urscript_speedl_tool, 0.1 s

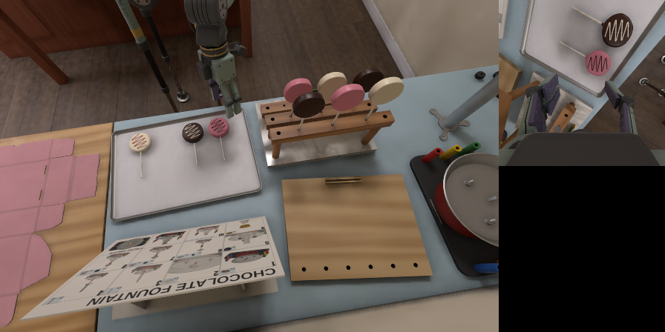R -92 555 436, 3 97 -23, -62 20 76, 79. Base. Camera 694, -3 92 40, 100 4 0

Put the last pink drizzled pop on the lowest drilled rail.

speedl(in_tool([0.064, 0.058, 0.140, -0.51, -0.19, 1.10]), a=5)
rq_move(88)
set_base([0.000, 0.000, 0.00])
